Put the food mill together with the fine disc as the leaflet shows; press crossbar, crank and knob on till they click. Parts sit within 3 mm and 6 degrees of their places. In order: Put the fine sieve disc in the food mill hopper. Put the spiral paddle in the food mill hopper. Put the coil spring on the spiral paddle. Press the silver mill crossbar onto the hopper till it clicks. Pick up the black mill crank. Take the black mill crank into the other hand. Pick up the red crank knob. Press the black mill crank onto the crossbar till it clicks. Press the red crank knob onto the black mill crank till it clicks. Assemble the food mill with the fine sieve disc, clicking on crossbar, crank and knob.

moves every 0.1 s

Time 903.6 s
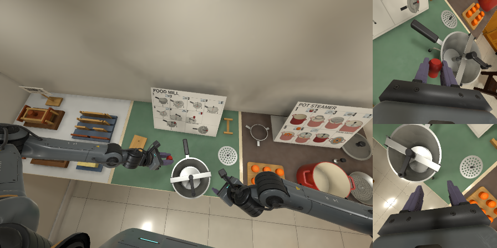C569 R541682247479596521571500570060e627604223 L482697276570571510539473412031e376598275

R546498496506521505500 L533474458515509476500
R539499499508527506500e520466426 L532475459516508478500
R530499502509528505500e509476444 L531476458516507479500
R521499502509527504500e501489465 L531477457515505479500
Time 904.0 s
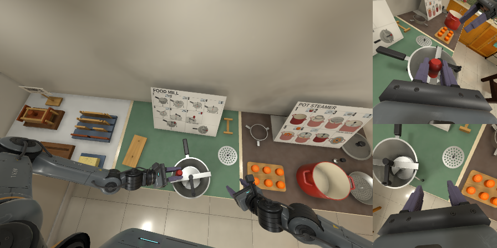C569 R557682247484591539592500538060e637590193 L496686257590542513521485404031e376609268

R513499502508522503500e498500477 L530480458515504481500
R507500501506516501500 L527485460513503484500
R503500501504511501500 L521491469510502488500
R501501501503507501500 L514497479506501492500
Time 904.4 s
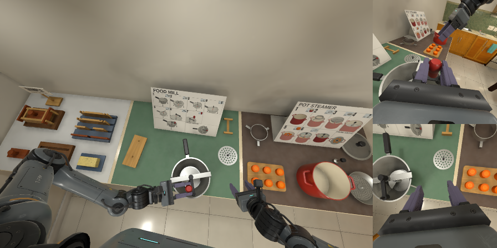C569 R560681247491587549598500517060e637591186 L507680242597519515516498401031e385623262

L509501488503500495500
L504503494502500498500
L501503498
hold
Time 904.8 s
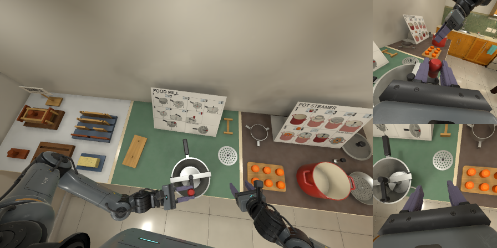C569 R560681247492586550599500516060e636593186 L509681240598515516516500401031e388627260

hold
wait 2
L505505495
L510509490
L509511491
